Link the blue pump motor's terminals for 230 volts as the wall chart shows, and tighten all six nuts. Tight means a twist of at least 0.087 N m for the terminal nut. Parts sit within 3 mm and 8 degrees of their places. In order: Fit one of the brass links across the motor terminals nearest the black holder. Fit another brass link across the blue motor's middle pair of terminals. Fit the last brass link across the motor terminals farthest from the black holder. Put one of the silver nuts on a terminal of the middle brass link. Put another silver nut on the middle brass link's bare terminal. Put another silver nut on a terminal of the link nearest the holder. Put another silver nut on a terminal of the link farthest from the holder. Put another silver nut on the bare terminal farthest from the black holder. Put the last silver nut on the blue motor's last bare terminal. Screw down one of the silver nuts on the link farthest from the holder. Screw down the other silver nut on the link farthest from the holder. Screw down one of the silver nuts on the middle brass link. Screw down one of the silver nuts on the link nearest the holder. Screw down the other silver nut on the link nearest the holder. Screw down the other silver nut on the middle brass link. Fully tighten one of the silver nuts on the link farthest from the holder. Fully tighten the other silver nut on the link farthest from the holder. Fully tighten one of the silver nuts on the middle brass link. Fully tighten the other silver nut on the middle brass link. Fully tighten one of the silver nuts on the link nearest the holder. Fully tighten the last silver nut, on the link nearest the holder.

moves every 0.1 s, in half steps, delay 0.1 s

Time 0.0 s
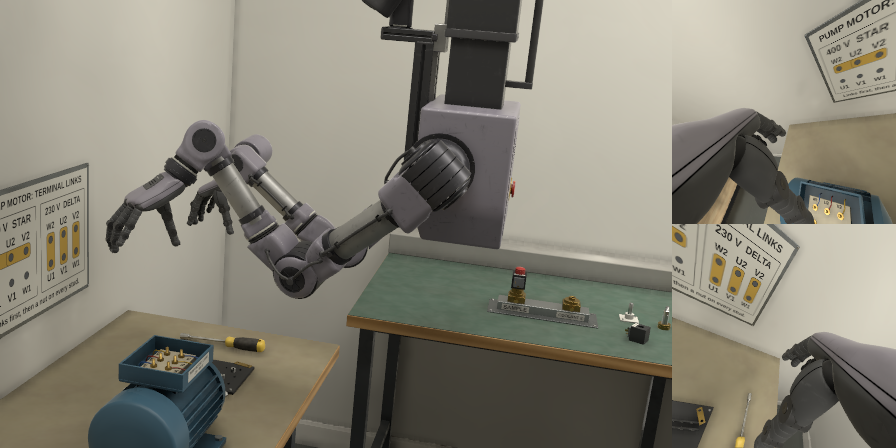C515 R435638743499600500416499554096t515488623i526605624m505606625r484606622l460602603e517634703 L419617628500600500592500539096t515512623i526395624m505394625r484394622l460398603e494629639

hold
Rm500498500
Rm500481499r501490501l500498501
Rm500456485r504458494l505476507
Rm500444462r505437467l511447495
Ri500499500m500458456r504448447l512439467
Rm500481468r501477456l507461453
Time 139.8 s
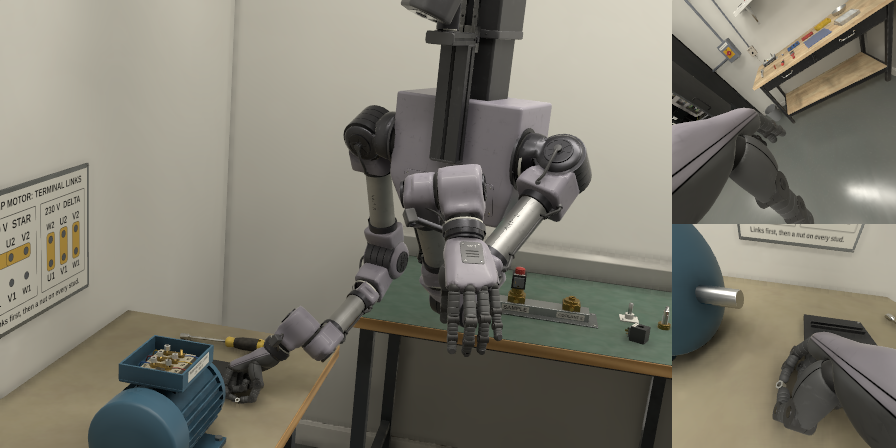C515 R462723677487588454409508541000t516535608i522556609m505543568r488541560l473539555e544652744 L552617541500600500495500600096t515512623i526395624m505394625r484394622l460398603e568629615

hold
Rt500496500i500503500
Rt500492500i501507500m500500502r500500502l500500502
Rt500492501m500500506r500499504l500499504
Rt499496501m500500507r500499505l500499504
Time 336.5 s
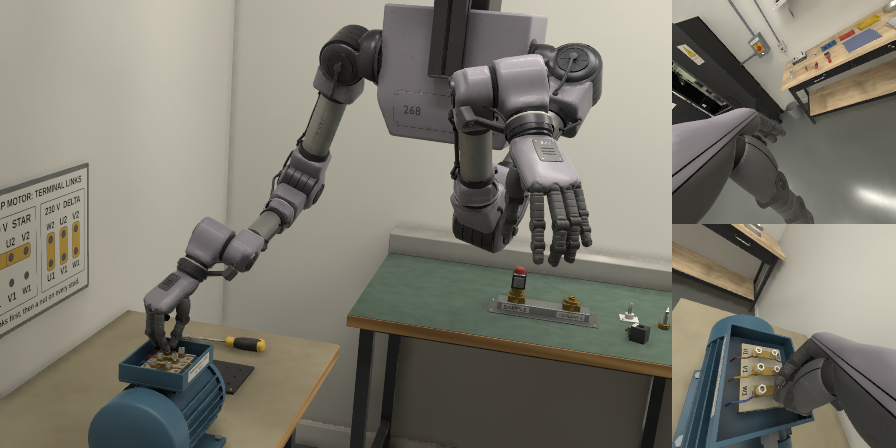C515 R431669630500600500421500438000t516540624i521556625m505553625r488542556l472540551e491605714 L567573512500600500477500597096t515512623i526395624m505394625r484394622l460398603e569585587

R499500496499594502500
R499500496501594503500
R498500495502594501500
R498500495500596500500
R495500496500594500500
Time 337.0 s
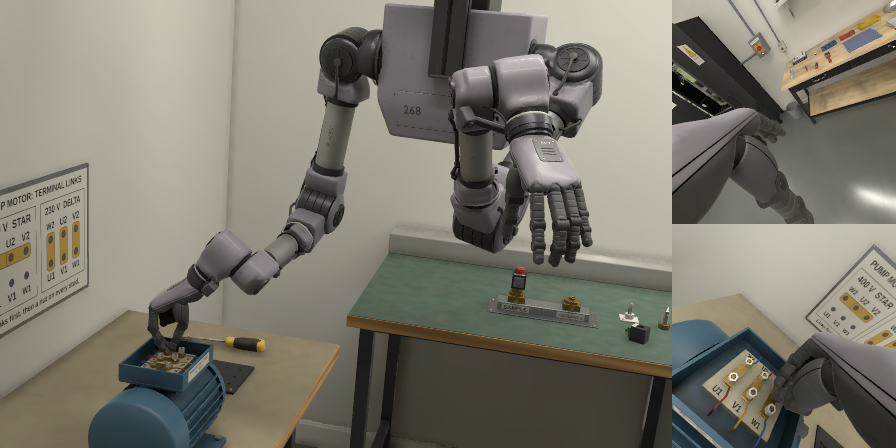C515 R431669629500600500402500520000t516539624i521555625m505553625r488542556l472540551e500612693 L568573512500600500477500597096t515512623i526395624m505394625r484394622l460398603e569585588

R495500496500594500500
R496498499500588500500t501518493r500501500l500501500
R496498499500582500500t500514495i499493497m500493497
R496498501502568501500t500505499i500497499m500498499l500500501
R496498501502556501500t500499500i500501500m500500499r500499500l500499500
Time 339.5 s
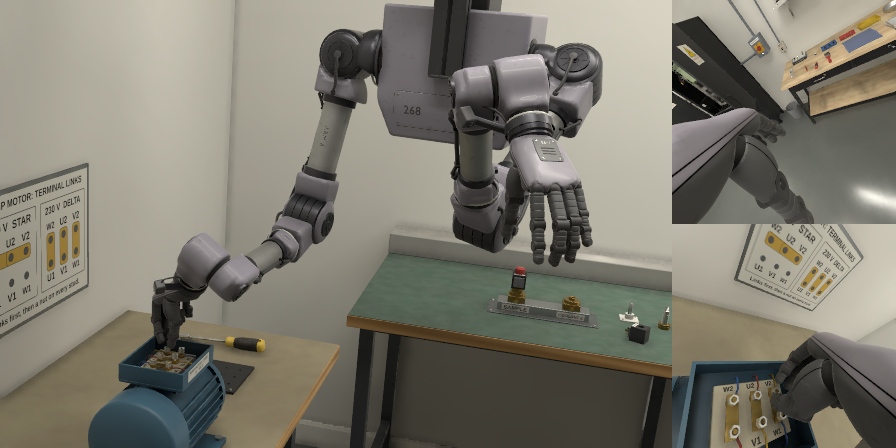C515 R431666629501600500433500574014t515533624i522561625m505561626r489540566l473538560e494612674 L568573512500600500477500597096t515512623i526395624m505394625r484394622l460398603e569585587

R503500503499394502500
R501500503497390501500
R499500504498390499500
R499500504498390499500
R499500502498390499500
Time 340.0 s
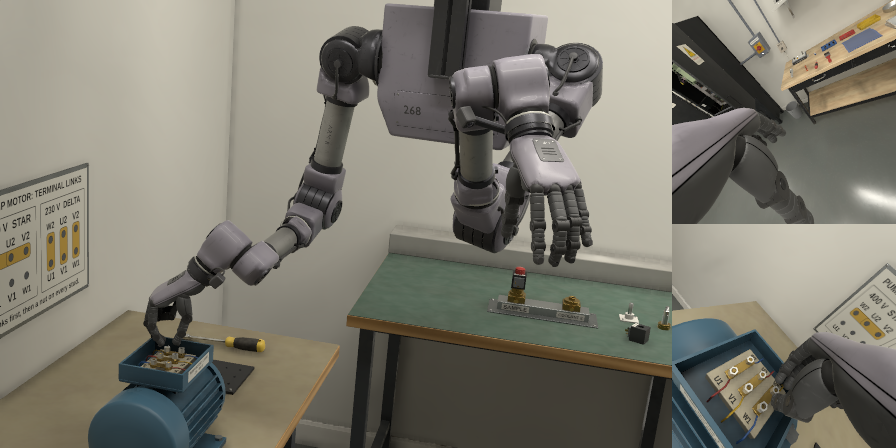C515 R431666630500600501401500484014t515533624i522561625m505561626r489540566l473538560e499611701 L568573512500600500477500597096t515512623i526395624m505394625r484394622l460398603e569585587

R499500504498390499500
R497498501496392499500
R496498501497392497500
R496498501499398497500
R496498501499400497500
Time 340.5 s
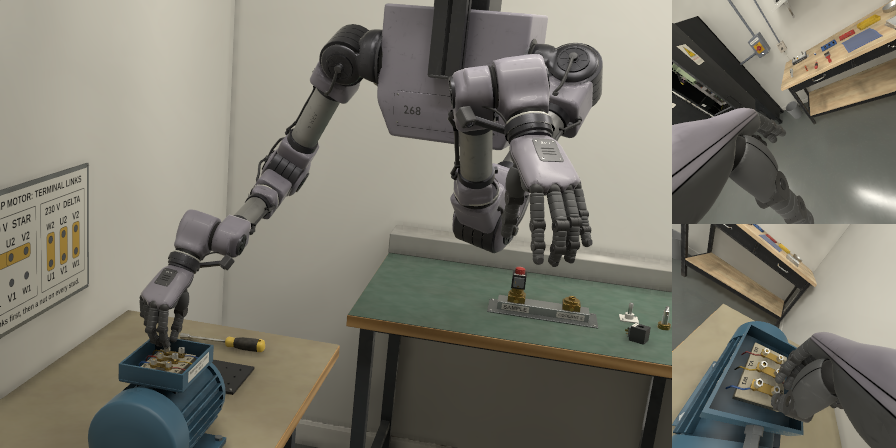C515 R431666631499600501462501407014t515533624i522561625m505561626r489540566l473538560e479597721 L568573512500600500477500597096t515512623i526395624m505394625r484394622l460398603e569585587

R497500501499406497500
R496500501501406498500
R496498499501402498500
R497496497499398496500
R499496497499400496500
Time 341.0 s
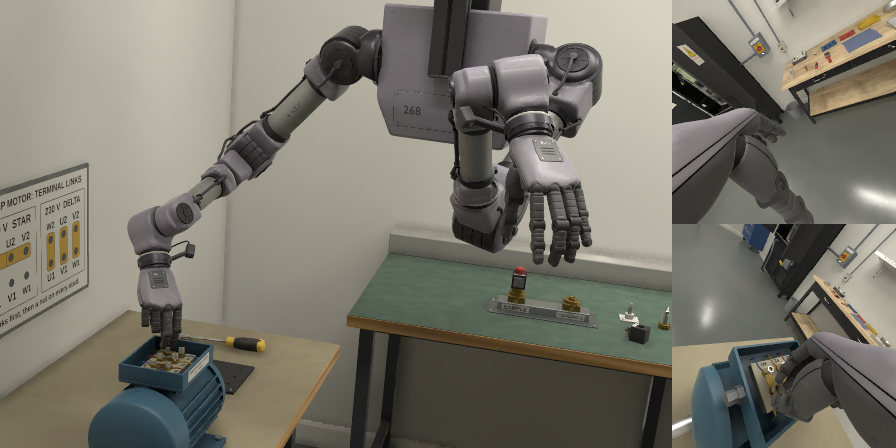C515 R430666631498600500549501413014t515533624i522561625m505561626r489540566l473538560e459588715 L567573512500600500477500597096t515512623i526395624m505394625r484394622l460398603e569585588

R501498496501406496500
R501500496501422496500
R501504496501444496500
R500508500503458499500
R502510501503472499500
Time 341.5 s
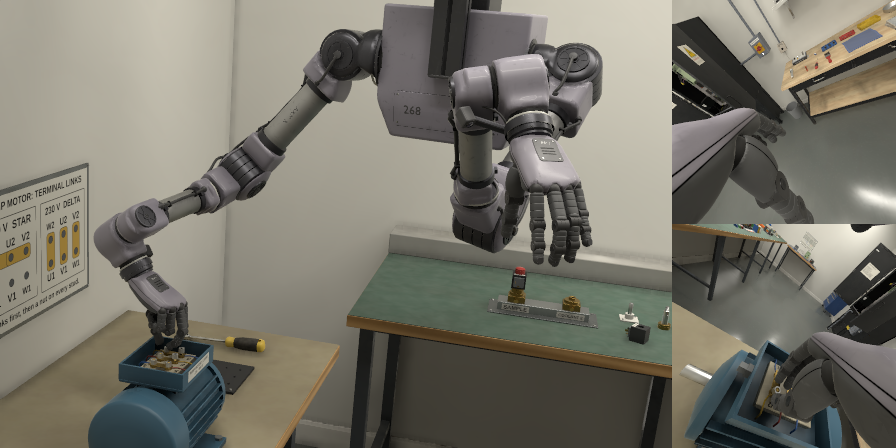C515 R430667630500600499594500466014t515533624i522561625m505561626r489540566l473538560e457595693 L567573512500600500477500597096t515512623i526395624m505394625r484394622l460398603e569585588

R502508501502482501500t500502500i500497500m500497500
R500506500502492501500t500504500i500495500m500494500
R500504500i500495500
Rt500504501i499495500m500494500
Rt500504500i500499499m500494499
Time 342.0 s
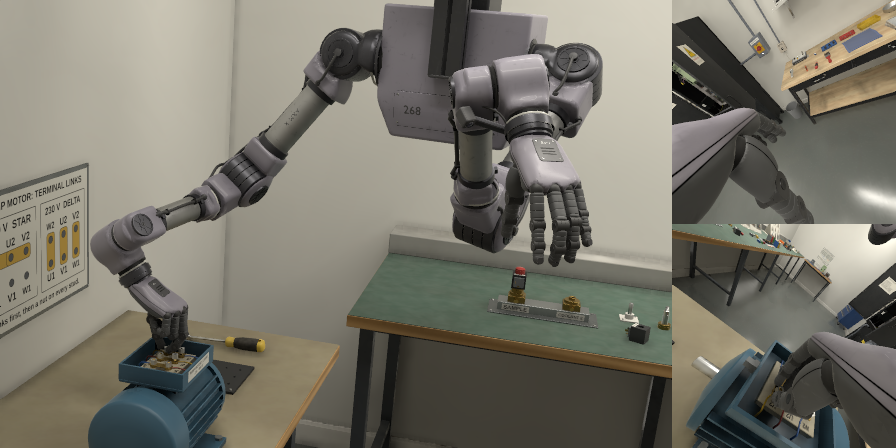C515 R430669630500600500597500477006t515536624i521557626m505556626r489540566l473538560e459597686 L567573512500600500477500597096t515512623i526395624m505394625r484394622l460398603e569585587

Rt500501500i500498499m500498499
R499500502500504500500t501507497i500495498m500497497l500500499
R499500502500512500500t502514494i499491497m500494496r500500497l500500497
R499500502500524500500t502514495
R499500502500538500500m500493497r500500497
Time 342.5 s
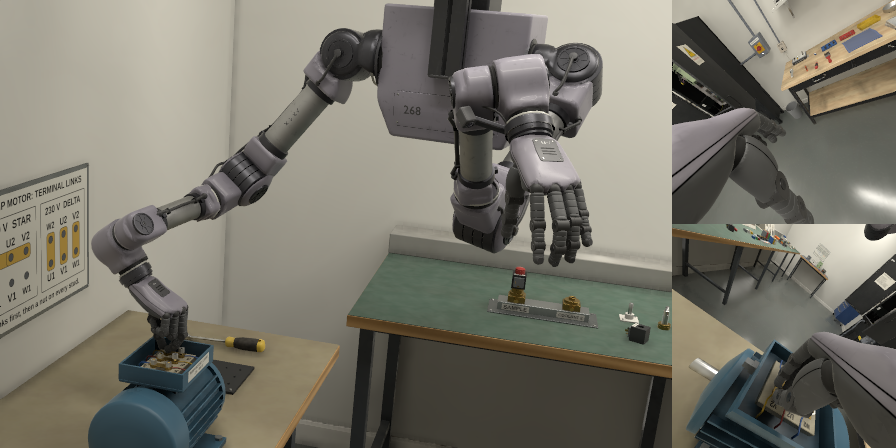C515 R430669630500600500596500471001t515538624i521555625m505554625r489540564l473538558e459597688 L568573512500600500477500597096t515512623i526395624m505394625r484394622l460398603e569585587

R499500502500552500500r500500497l500500498
R501500503500570500500t502515494i499491497m500492496l500500498
R501500503500582500500t502516494m500491496r500500497l500500498
R501500503498590499500t502517493i499490496m500491495r500501497l500500498
R503502503497592501500i499489496m500490495l500501498
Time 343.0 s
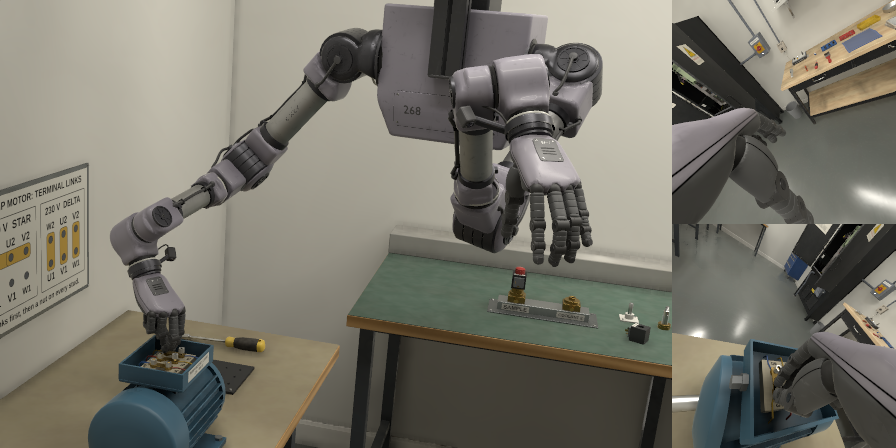C515 R430669630500600501562501422000t515540623i521556625m505554625r489541560l473538555e458592705 L568573512500600500477500597096t515512623i526395624m505394625r484394622l460398603e569585587

R504502501499592502500r500501497l500501498
R504502501500594500500
R503500499498594499500
R503500499498592499500t501515494i499488495r500501499l500501499
R503502497499592502500
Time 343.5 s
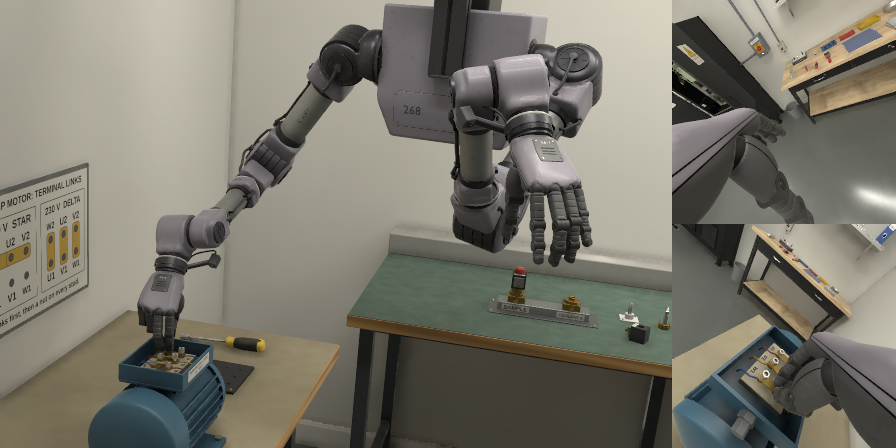C515 R431669630501600500481501402000t515541623i521556626m505553625r488542556l473539552e470593720 L568573512500600500477500597096t515512623i526395624m505394625r484394622l460398603e569585587

R504506499499594502500t501510496i499491496m500493496l500501499
R504506499500592500500
R505506498500592500500t502512495i499493497m500493496l500501499
R503506497500594500500
R503506497500592500500
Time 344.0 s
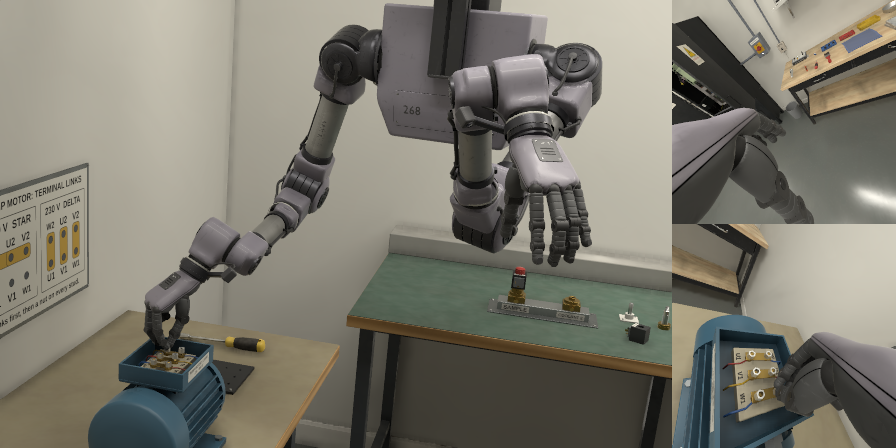C515 R431668630500600500414500450000t515544622i521552624m505551624r488543556l472540551e492605713 L567573512500600500477500597096t515512623i526395624m505394625r484394622l460398603e569585588

R502506494500594500500
R502506494500594500500
R500506494500594500500
R500506494501594498500
R500506494501592498500
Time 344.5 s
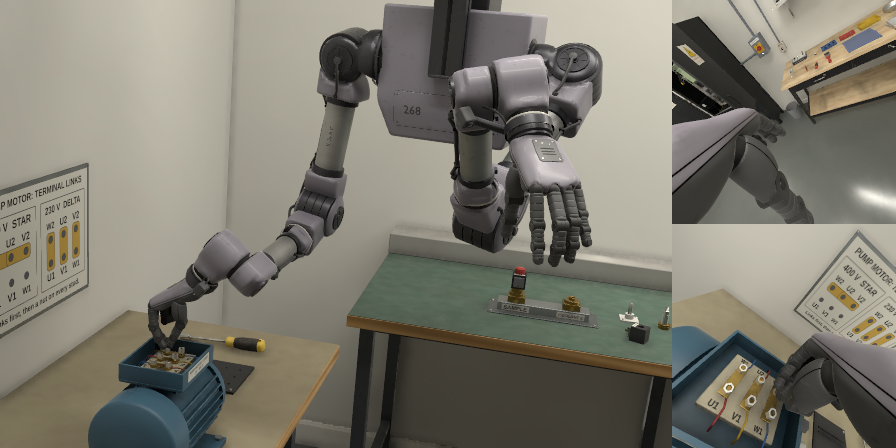C515 R430668630500600500406500534000t514544622i521552624m505551624r488543556l472540551e500612692 L567573512500600500477500597096t515512623i526395624m505394625r484394622l460398603e569585588

R498506495500592500500
R498506495500586500500
R497506497500576500500t503511496m500494497
R497506497500564500500t502504499i500499500m500499499r500499503l500499503
R497506497500550500500t501494502i501505501m500506501r500499506l500499505
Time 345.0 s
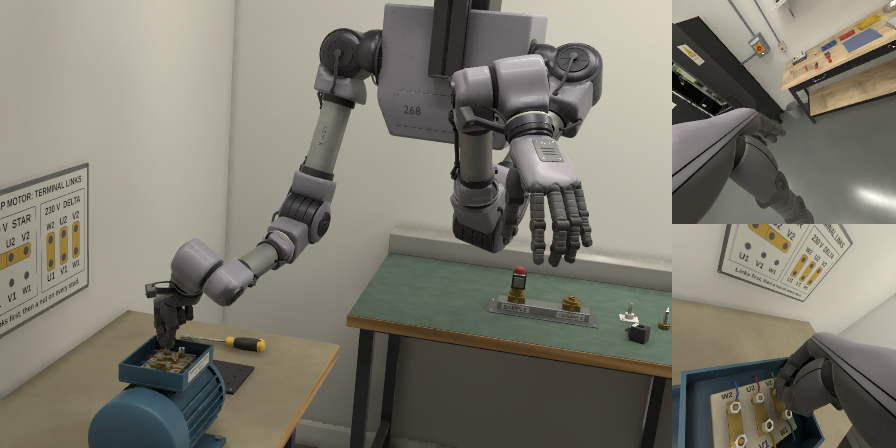C515 R430668630500600500456500590000t514544622i521552624m505551624r488543556l472540551e493611672 L568573512500600500477500597096t515512623i526395624m505394625r484394622l460398603e569585588

R496506499500534500500t501489502i501508501m500509501r500498509l501498508
R498506499500520500500t501487503i501508501m500509501r500498507
R502506501500510500500t501486503i500505500
Rt501490502m500502500r500500502
Rt500498500
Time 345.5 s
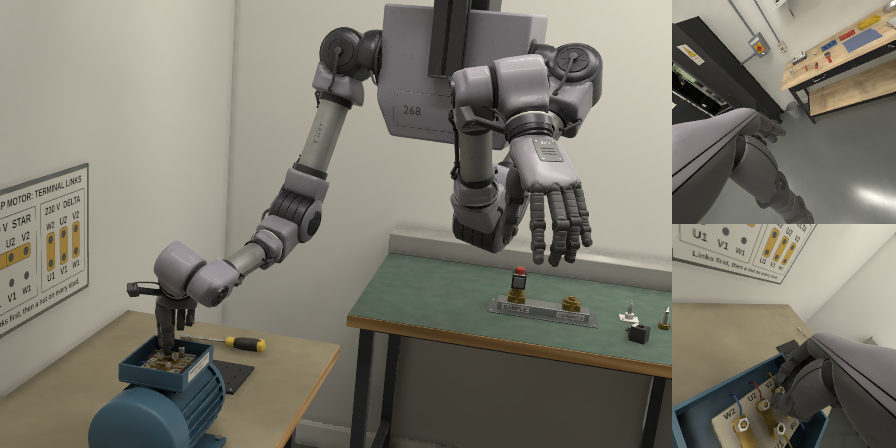C515 R430669630500600500478500598015t515531624i522561625m505562625r489540565l473538559e488609666 L568573512500600500477500597096t515512623i526395624m505394625r484394622l460398603e569585587

Rt500502500m500499500
R501498498500498500500
R501492498500492500500
R502488501500484500500t500501500
R502488501500472500500
R503490499500458500500
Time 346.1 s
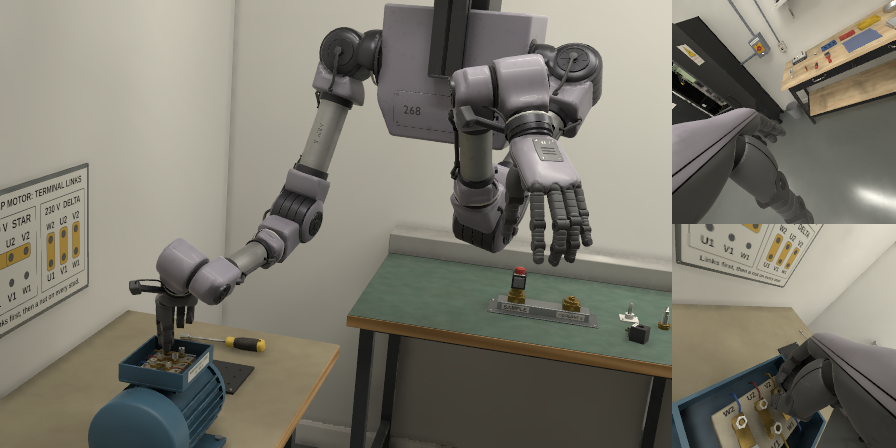C515 R430667629500600500472500596014t515532625i522561625m505561625r489540566l473538559e489610667 L567573512500600500477500597096t515512623i526395624m505394625r484394622l460398603e569585587

R503494499500444500500
R504498501500428500500
R503500503500412500500
R503502503500402500500
R501500503499396502500
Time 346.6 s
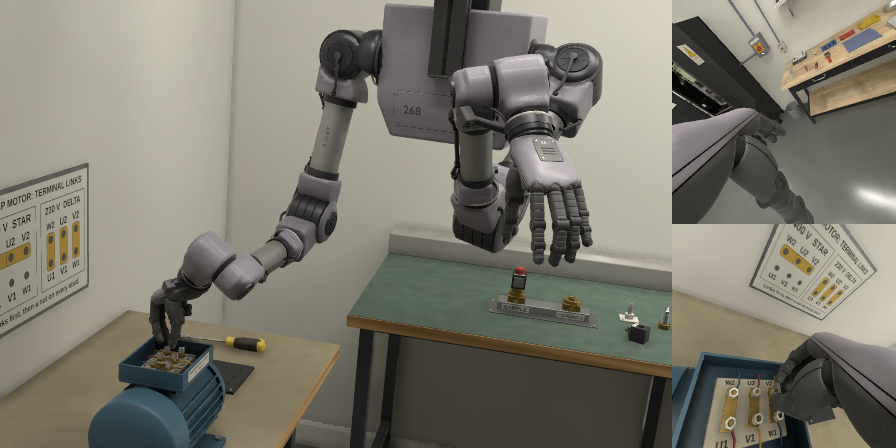C515 R431666629501600500424500565014t515532625i522561625m505561625r489540566l473538559e497613680 L568573512500600500477500597096t515512623i526395624m505394625r484394622l460398603e569585587

R501500503497396501500
R499500502498398499500
R499500502498398499500
R499500502498398499500
R499500504498396499500
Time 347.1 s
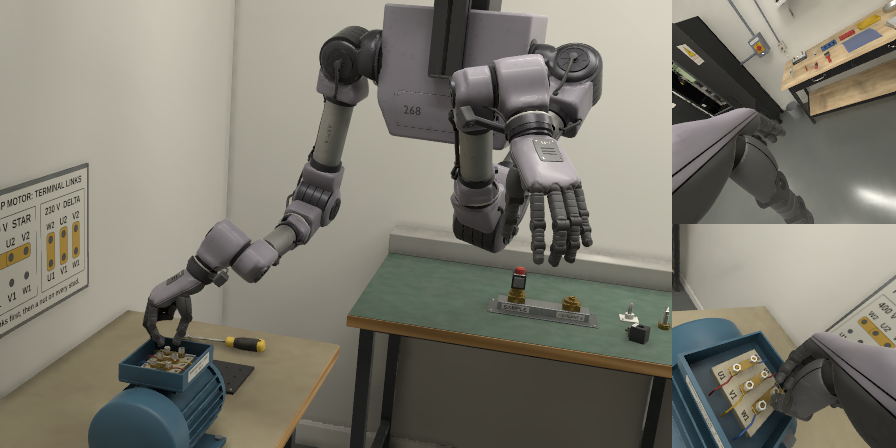C515 R431666630500600501403500474014t515532625i522561625m505561625r489540566l473538559e497609706 L568573512500600500477500597096t515512623i526395624m505394625r484394622l460398603e569585587

R497500503498398499500
R497498503499398497500
R497500501499400497500
R496498501499402497500
R496500501499404497500
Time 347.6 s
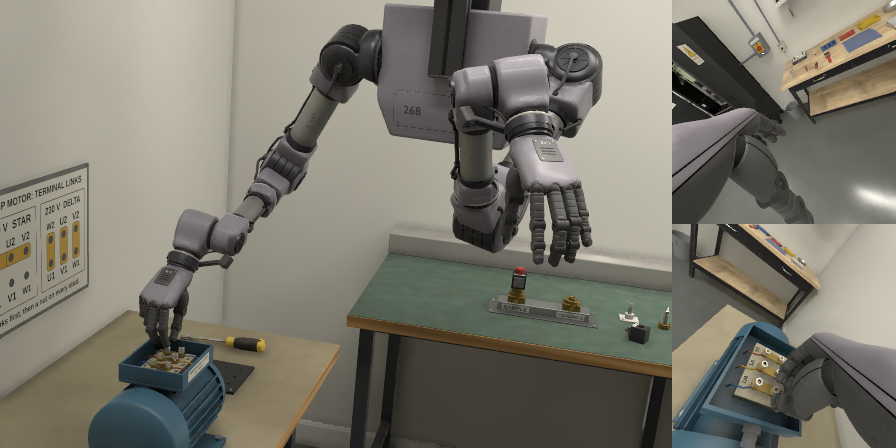C515 R431666631499600501465501406014t515532625i522561625m505561625r489540566l473538559e476595722 L567573512500600500477500597096t515512623i526395624m505394625r484394622l460398603e569585587

R496500501499406496500
R496498499499402496500
R497496497499398497500
R499496496499398497500
R501496496501398496500
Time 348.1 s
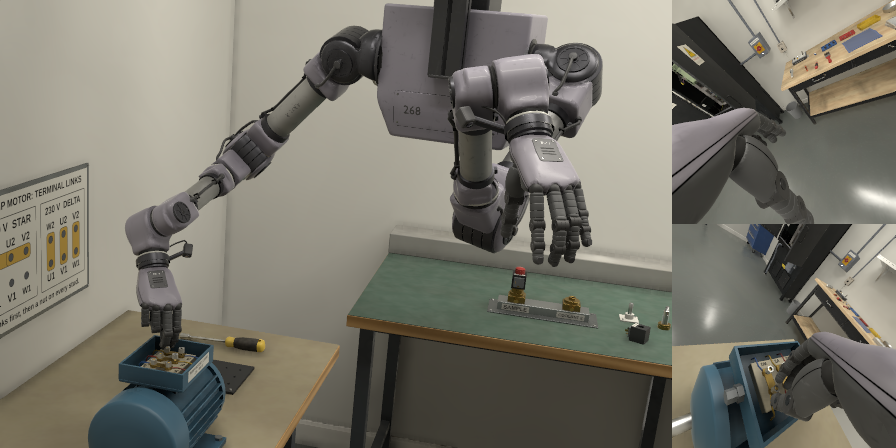C515 R430666631498600500552501415014t515532625i522561625m505561625r489540566l473538559e458589712 L567573512500600500477500597096t515512623i526395624m505394625r484394622l460398603e569585588

R501498498503410497500
R501500498503422497500
R503504499503440497500
R501506498503456499500
R500510500502470501500
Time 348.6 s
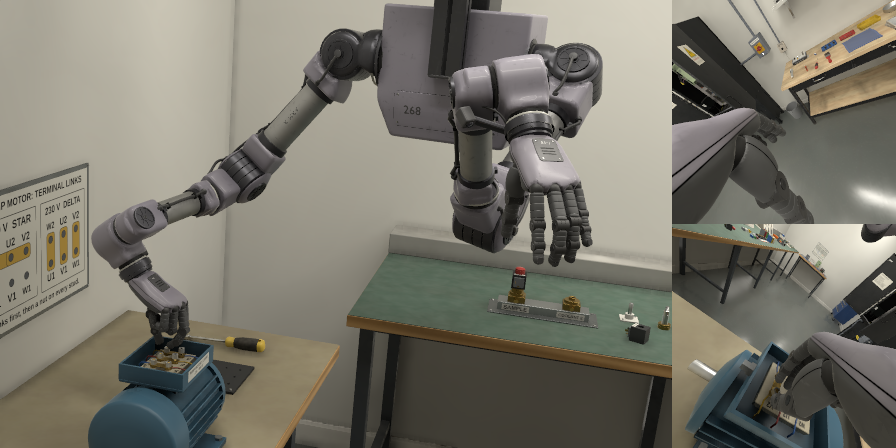C515 R430667630500600499597500477014t515532625i522561625m505561625r489540566l473538559e458596688 L567573512500600500477500597096t515512623i526395624m505394625r484394622l460398603e569585588

R500510500502480501500t500502500m500498500
R502508501501490498500t500506500i500496500m500495500
R500504500501496498500
R500502500t500505500m500495500
Rt500505500i500496500m500499500
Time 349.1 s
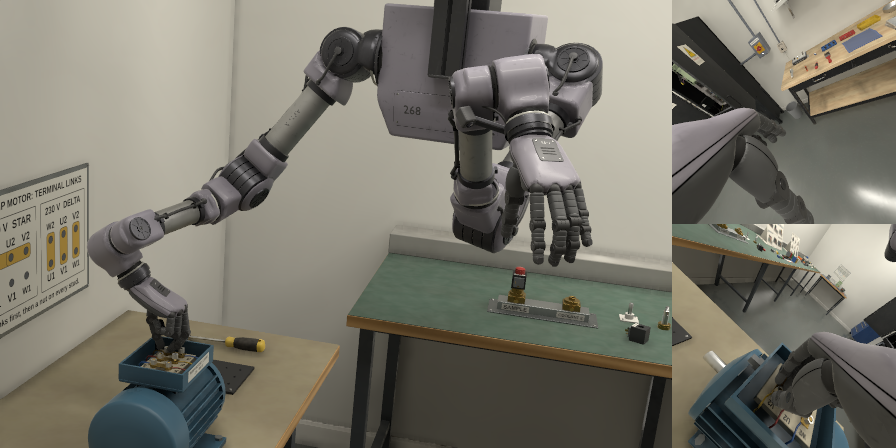C515 R430669630500600500600500494006t515537625i521559625m505557625r489540566l473538559e460598681 L567573512500600500477500597096t515512623i526395624m505394625r484394622l460398603e569585587

Rt500501500m500501500
R500502500500504500500t500503499i500501500m500499499
R502502501500510500500t501510497i500498499m500494498r500500499l500500499
R501502503500520500500t502517493i500494497m500491496r500500497l500500497
R501502503500534500500t502521491i499490496m500490495
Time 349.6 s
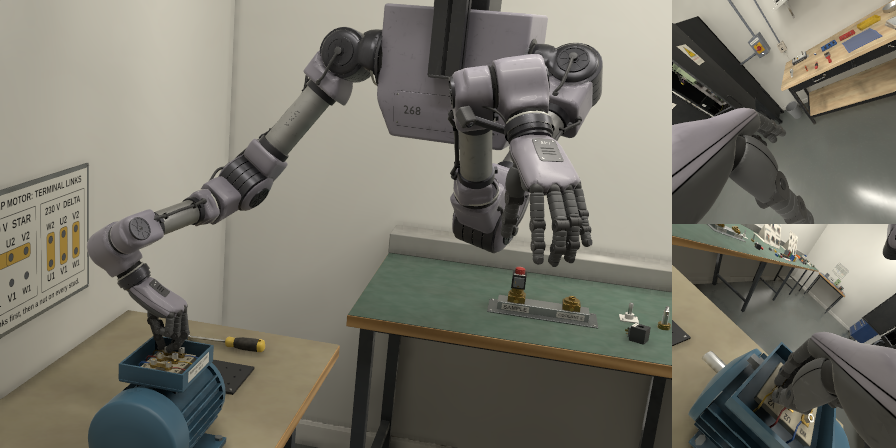C515 R430669630500600500600500490003t515538625i521558625m505555625r489540566l473538559e460597682 L567573512500600500477500597096t515512623i526395624m505394625r484394622l460398603e569585587

R501502503500548500500m500492496r500500497
R503502503500568500500t501517493m500491496r500500497l500500498
R504504506500582500500t501509497i500495499m500494498l500500498
R504506506500592500500t501509497r500500497l500500498
R505506504500596500500t502510496i500495498m500496498r500500497l500501498
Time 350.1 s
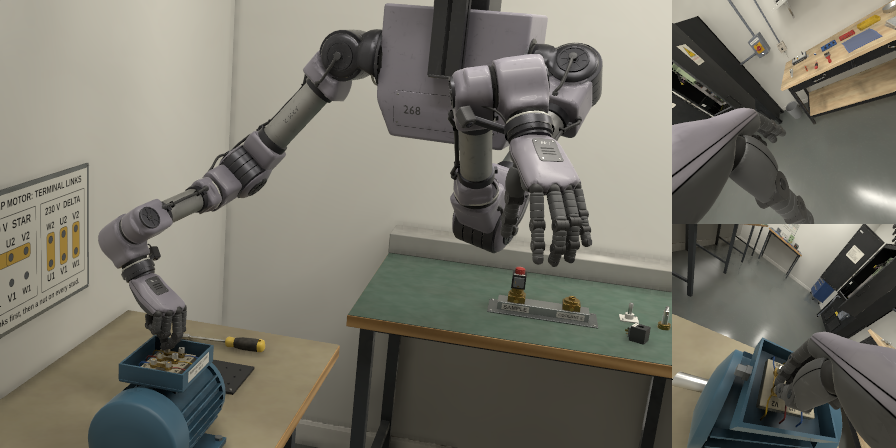C515 R430668630500600500582500443000t515546622i521555624m505551623r489540561l473538555e458594699 L567573512500600500477500597096t515512623i526395624m505394625r484394622l460398603e569585587

R506508502500596500500t502511495i499493497l500501498
R506508502498598499500t502512494m500495497r500501498l500501498
R506508502498596499500r500501498l500501498
R506508500500594500500
R505506498500596500500r500501498l500501499
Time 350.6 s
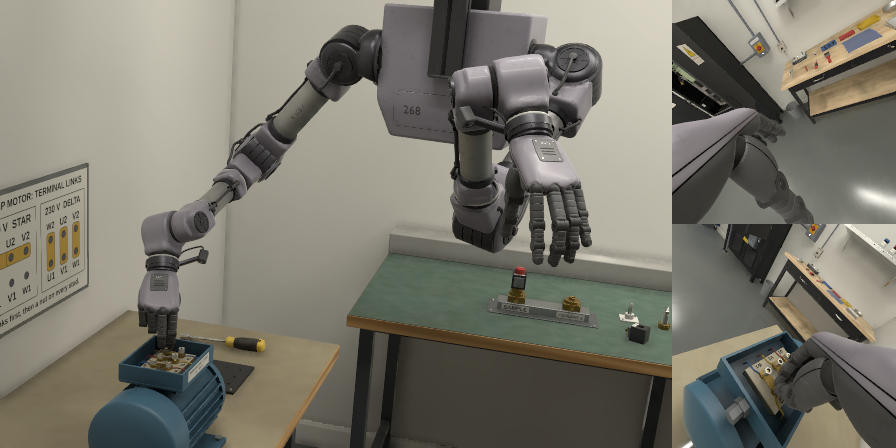C515 R430668631500600501506501400000t515547622i521555624m505550623r488541558l472539552e465590719 L567573512500600500477500597096t515512623i526395624m505394625r484394622l460398603e569585587

R505506498499598502500
R503506497499598502500r500501499
R504506495499598502500r500501500
R502506494499598502500
R500506494500596500500
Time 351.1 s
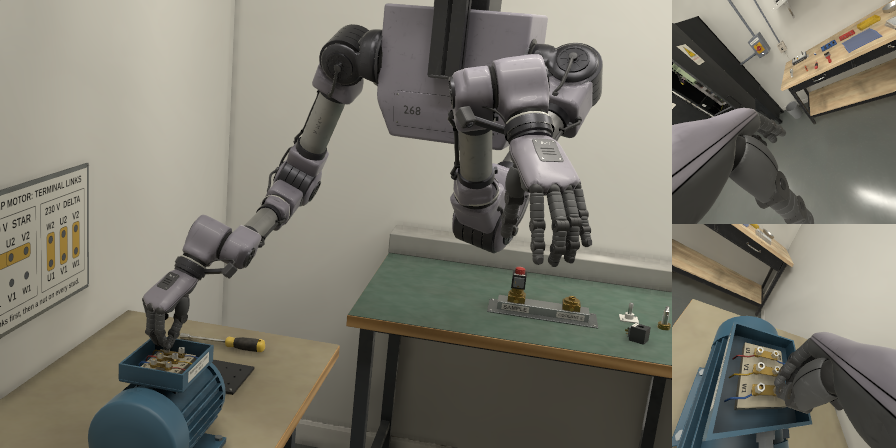C515 R431668630500600500426500433000t515546622i521555624m505550623r488543556l472540551e489603716 L567573512500600500477500597096t515512623i526395624m505394625r484394622l460398603e569585588

R500506494500598500500
R498506495500596500500
R498506495500596500500
R498506495502596501500
R496506494502598501500
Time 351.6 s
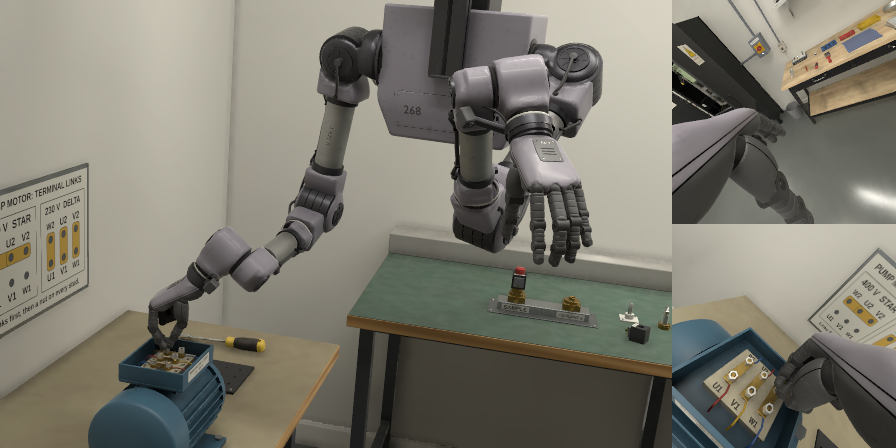C515 R431668630501600500401501515000t515546622i521555624m505550623r488543556l472540551e500612695 L568573512500600500477500597096t515512623i526395624m505394625r484394622l460398603e569585588

R495506496499594502500
R494506498499590502500
R494506498500584500500t502513495
R494506500502572501500t501507497i500497499m500499499r500499502l500499501
R493506502502556501500t500495501i500502500m500506501r500499505l500499504
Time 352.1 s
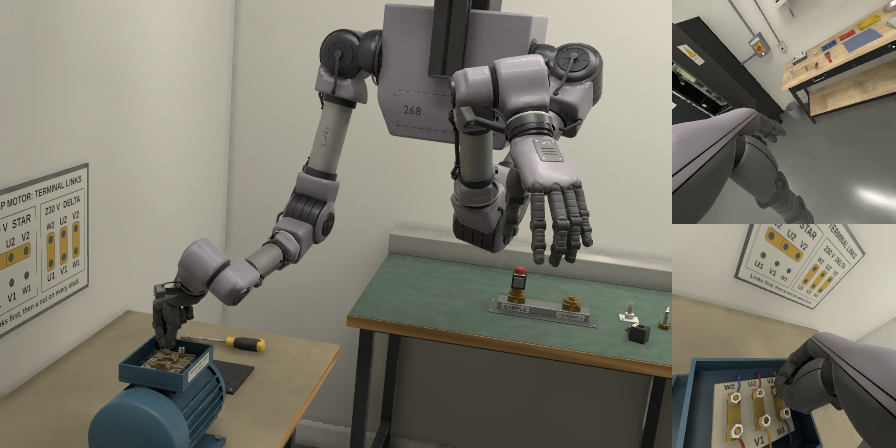C515 R431668629500600500447501585000t515546622i521555624m505550623r488543556l472540551e494611673 L568573512500600500477500597096t515512623i526395624m505394625r484394622l460398603e569585588

R495506502500540500500t500488502i501506501m500510502r500497509l501497506
R495504502500526500500t500486503m500510502l501498506
Rt500484503i500504501m500509502r500499505l500499504
R500506500500504500500t501485504m500503501l500500503
Rt501493501
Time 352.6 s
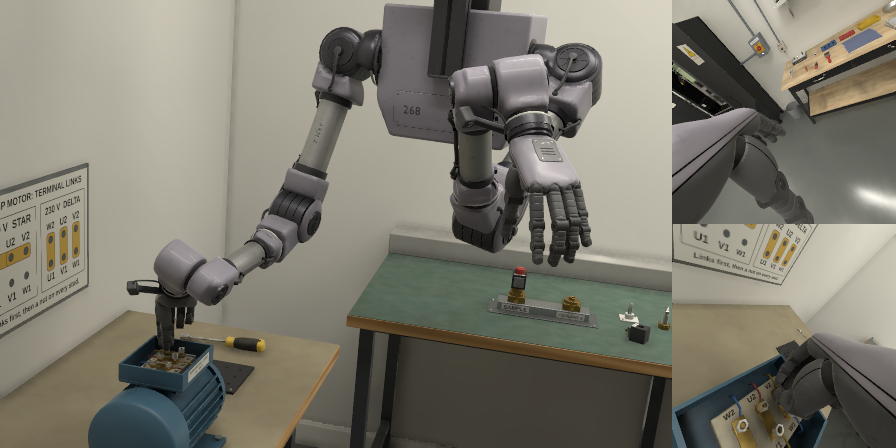C515 R430668630500600500477500597010t515535624i522560625m505560625r489540565l473537558e488609666 L567573512500600500477500597096t515512623i526395624m505394625r484394622l460398603e569585588

Rt500501500
R500498500t500504499
R501492498500494500500
R501488498500486500500
R502488501500476500500
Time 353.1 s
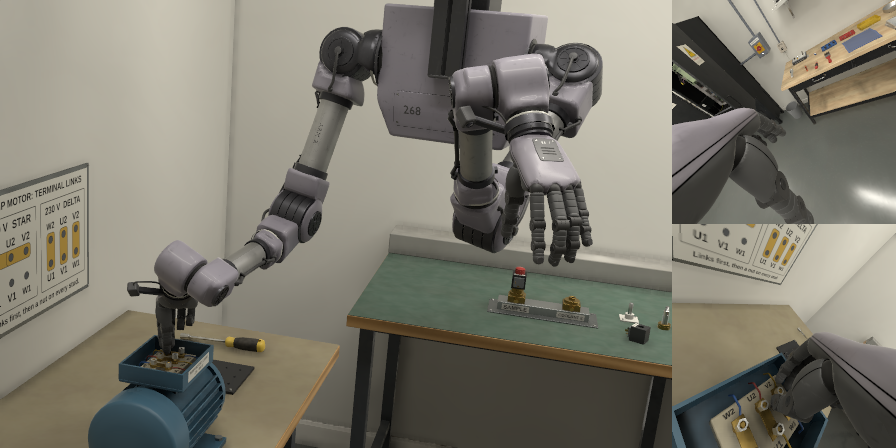C515 R430668630500600500476500597014t515532624i522561625m505561625r489540566l473537560e488609667 L567573512500600500477500597096t515512623i526395624m505394625r484394622l460398603e569585587

R504490501500466500500
R509492499500462500500
R515496495500462500500
R524500494500462500500
R531500492500462500500
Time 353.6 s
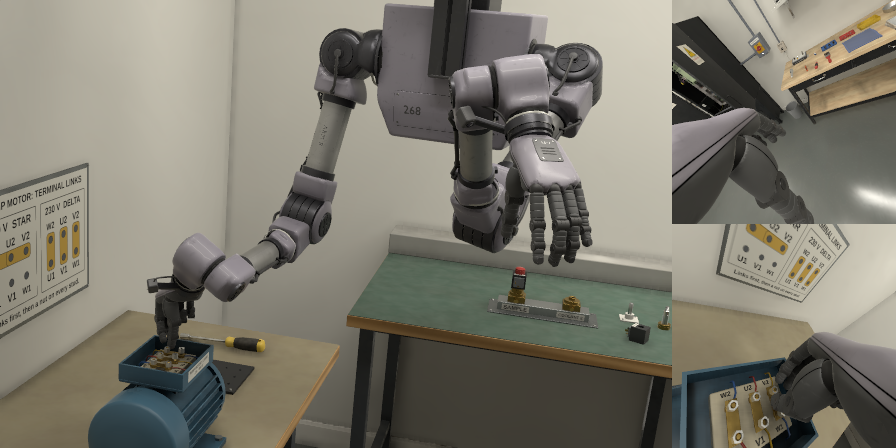C515 R432666629500600500449500586014t515532624i522561625m505561625r489540566l473537560e494612672 L567573512500600500477500597096t515512623i526395624m505394625r484394622l460398603e569585587

R527500495500462500500
R519500494500460500500
R511502498500448500500
R506502500498434499500
R503502503498420499500
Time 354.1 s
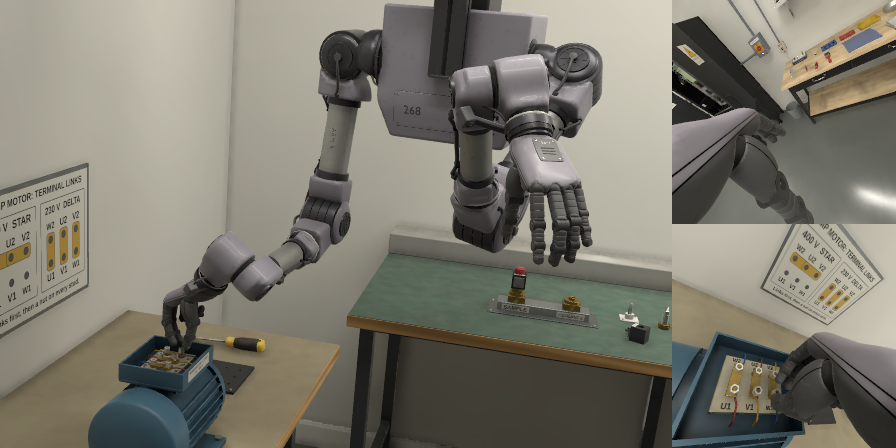C515 R438666627500600501418500558014t515532624i522561625m505561625r489540566l473537560e504613680 L567572512500600500477500597096t515512623i526395624m505394625r484394622l460398603e569585587

R499500502499406502500
R499500502497402501500
R501500504498400499500
R499498504498398499500
R499500502498400499500
